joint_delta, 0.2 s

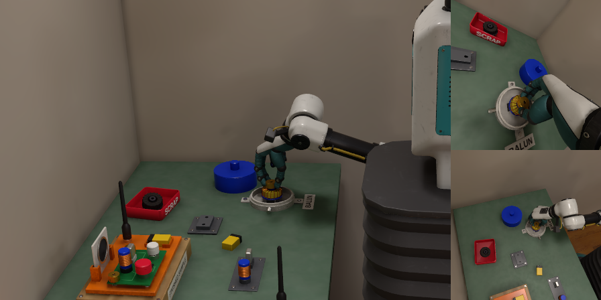R joints -4 15 117 -7 -81 38, 402 -341 54, 0 1 -100, 84 -55 0, 19, tips 14 31 124, 24 65 125, 6 65 125, -9 41 58, -21 40 52. Torso joints 397. Base. Camera 65 1303 827, 24 -89 -38, -97 -24 -6

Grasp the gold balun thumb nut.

R576396415291396692485t505524491i498487496m499488495r499501498l500501499 B500500500
